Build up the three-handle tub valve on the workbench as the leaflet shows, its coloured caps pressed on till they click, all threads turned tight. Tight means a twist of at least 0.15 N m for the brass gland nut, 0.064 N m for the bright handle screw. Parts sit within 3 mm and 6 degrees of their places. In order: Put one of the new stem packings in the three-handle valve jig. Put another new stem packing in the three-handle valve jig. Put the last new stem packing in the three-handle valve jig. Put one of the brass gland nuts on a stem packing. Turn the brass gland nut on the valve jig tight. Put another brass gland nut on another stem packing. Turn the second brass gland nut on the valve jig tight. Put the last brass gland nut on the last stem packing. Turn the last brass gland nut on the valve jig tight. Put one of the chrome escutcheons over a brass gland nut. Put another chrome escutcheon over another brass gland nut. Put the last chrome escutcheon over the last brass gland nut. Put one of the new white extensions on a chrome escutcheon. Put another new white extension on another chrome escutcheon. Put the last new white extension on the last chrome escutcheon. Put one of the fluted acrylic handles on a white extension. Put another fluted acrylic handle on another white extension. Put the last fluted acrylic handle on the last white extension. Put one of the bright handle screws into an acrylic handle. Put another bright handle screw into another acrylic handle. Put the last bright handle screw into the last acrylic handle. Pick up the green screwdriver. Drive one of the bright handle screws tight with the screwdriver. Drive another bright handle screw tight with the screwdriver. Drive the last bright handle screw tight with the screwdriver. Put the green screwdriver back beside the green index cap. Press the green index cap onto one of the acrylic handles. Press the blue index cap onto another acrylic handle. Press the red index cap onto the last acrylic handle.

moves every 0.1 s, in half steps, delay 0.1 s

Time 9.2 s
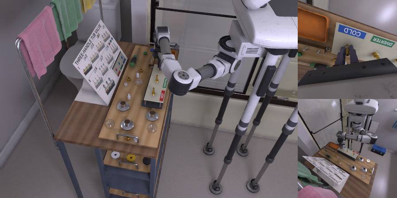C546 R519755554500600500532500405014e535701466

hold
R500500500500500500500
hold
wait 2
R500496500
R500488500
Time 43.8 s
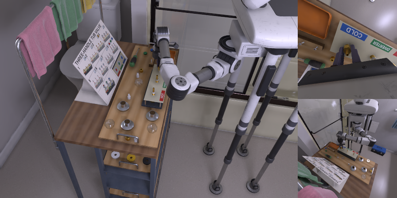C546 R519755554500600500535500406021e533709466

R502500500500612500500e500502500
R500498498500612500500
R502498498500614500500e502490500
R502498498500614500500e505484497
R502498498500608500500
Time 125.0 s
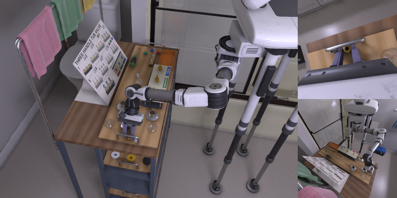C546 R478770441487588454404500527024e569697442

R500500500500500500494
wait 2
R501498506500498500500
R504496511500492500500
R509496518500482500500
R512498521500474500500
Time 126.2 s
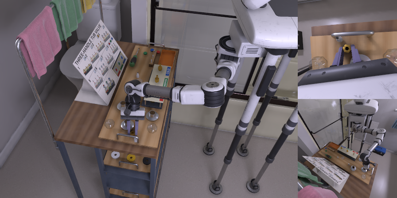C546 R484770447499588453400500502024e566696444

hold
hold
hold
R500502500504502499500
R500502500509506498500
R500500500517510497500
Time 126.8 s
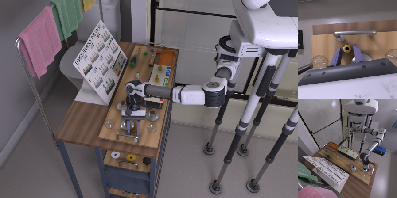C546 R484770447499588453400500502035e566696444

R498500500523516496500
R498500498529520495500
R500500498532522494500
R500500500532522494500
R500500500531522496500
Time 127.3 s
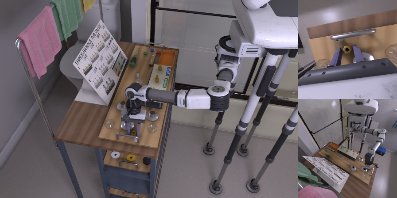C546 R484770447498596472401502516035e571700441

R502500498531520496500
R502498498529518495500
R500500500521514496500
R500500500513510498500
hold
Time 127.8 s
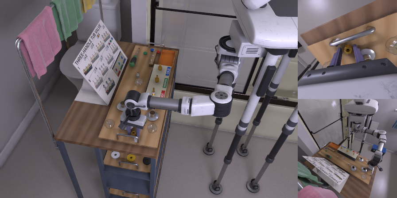C546 R484770447499600497405500532035e574705439

hold
hold
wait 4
R498504502
R497506504500498500494
hold
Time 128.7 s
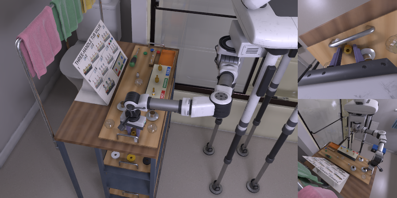C546 R484770447500600499406500534035e574706439

hold
hold
R500500500500500500494
hold
R500500500500500500494
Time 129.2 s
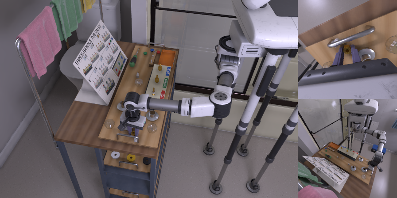C546 R484770447500600499406500533023e574706439

hold
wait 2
R500486500500500500494
R502470502
R508446514500496500500
R515432531500492500500
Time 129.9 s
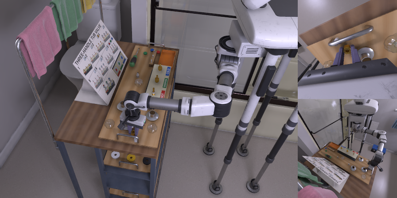C546 R484768447500600499406500533021e574705439

R525436562500484500500
R537450588500476498500
R544460604502472498500
R546462606502472498500
R546462606502472498500e507470505
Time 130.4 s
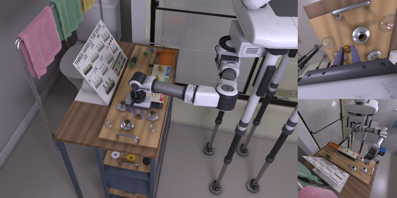C546 R491754464500600499402500518021e578695440

R544460606500472500500
R544462606500472500500
R544464606500470498500
R541468599502472498500
R537474588502478498500e484484511
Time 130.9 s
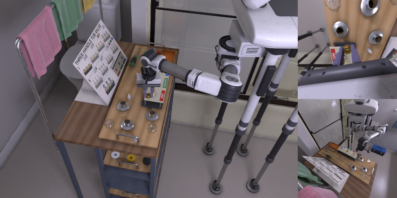C546 R503745490500600499400500494021e578685442

R525492562502486500500e482514501
R514508535e483528495
R504512513e491520496
R501506504500498500500
hold
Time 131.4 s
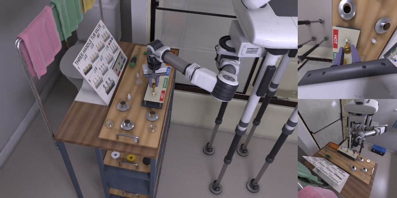C546 R509743504500600500401500483021e575686443

hold
hold
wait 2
R500506498
R500514498
R500518498
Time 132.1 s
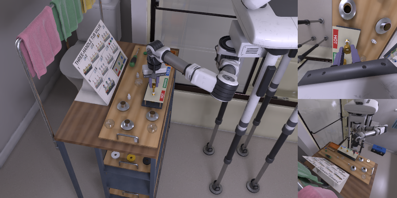C546 R509744504500600500402500482021e575686443

R500518500
R500520500
R500526500
R500530500
R500532500
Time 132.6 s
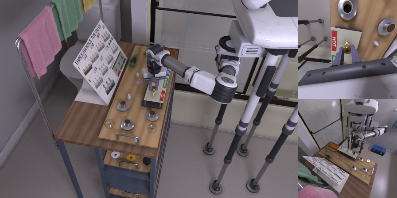C546 R509750504500600500402500482021e574688443

R500528500
R500520500
hold
hold
R498502500500544500500
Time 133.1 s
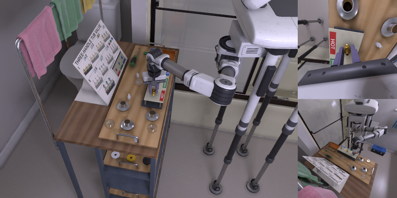C546 R509754504500600500402500482021e574691442

R498502500500586500500
R498502500500610500500e491538492
R498502500500612500500
R498502500500612500500
R498502500500612500500
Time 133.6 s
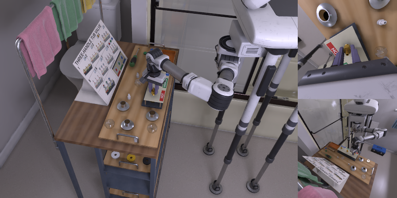C546 R509754504501600500416501555021e572697441

R498502498500612500500
R500502498500614500500
R500502498500614500500e494534497
R500502498500612500500
R500502498502612500500
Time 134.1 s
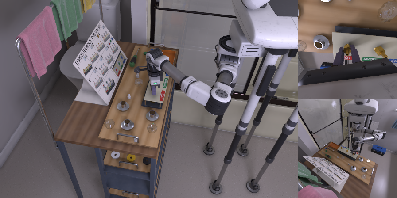C546 R509754504501600500498500600021e571703440

R500502498502612500500
R500502498500612500500
R500502498500612500500e500502500
R500502498500614500500e502492500
R498502498500614500500
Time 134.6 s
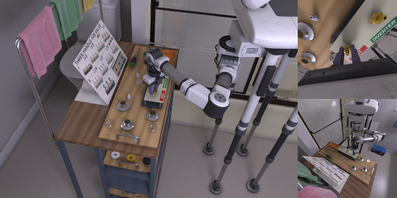C546 R509754504500600500581500558021e570708440

R498502498500612500500
R498502498500612500500
R498502498500612500500e504490499
R498502498500612500500e504480501
R498502498500612500500
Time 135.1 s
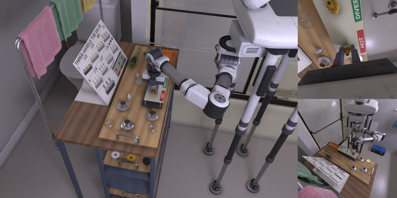C546 R509754504500600500594500466021e570708440

R498502498500614500500
R498502498500614500500e496514501
R498502498500612500500e504490499
R498502498500612500500
R498502498500612500500
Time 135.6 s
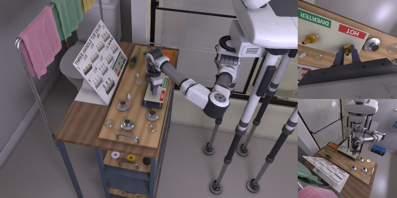C546 R509755504500600500525500403021e570708440

R498502498500612500500
R498502498500608500500
R498502498500582500500
R498502498500550500510
R498502498500522500500
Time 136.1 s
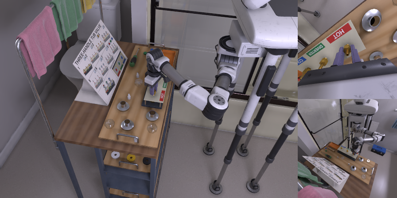C546 R509755504500600500445500417021e570711440

hold
hold
R500498500500492500500
R500498500500456500500
R500500500500414500500
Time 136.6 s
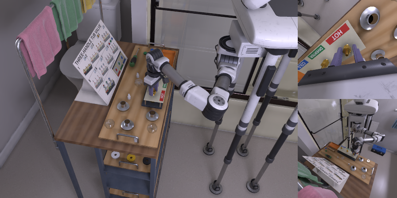C546 R509755504500600500443500418031e570712440

R500500500500390500500
R500500500500386500500
R500500500500386500500
R500500500500384500500
R500498500500384500500
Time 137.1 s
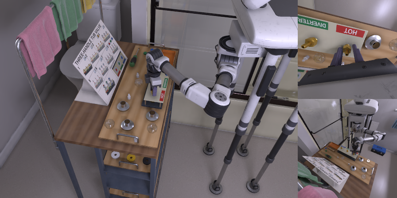C546 R509755504500600500534500406031e571707440

R500500500500384500500
R500500500500384500500
R500500500500384500500
R500500500500386500500
R500500500500386500500
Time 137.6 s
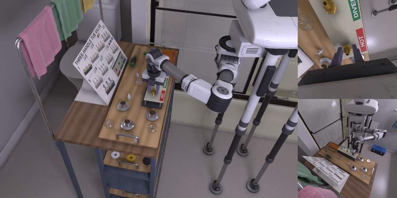C546 R509755504500600500598499479031e572700441

R500500502500384500500
R500500502500384500500
R500500500500386500500
R500500500500386500500
R500498500500384500500
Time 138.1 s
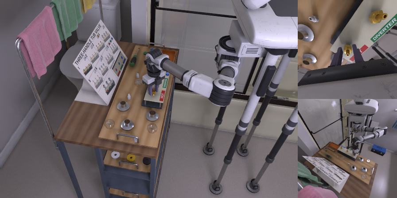C546 R509755504501600500571500571031e573692442

R500500500500384500500e505478505
R500500500500384500500e504492501
R500500500500386500500e502492502
R500500500498386500500e498506498
R500500500498384500500e500502498
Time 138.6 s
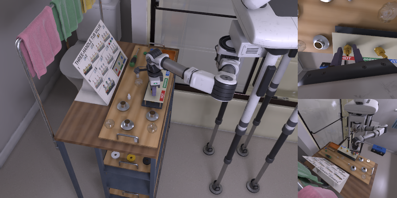C546 R509755504501600500478500598031e574686443

R500500502500384500500e500496502
R500500500500384500500e500502500
R500500500500384500500
R500500500500392500500e500498502
R500500500498430500500
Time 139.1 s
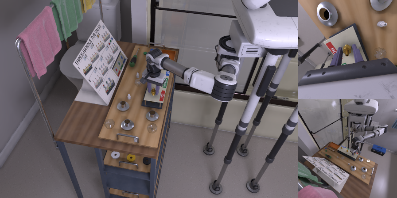C546 R509755504500600500406500533031e574687443

R500500500
R500500500500496500500
R500500500500500500494
hold
hold
hold
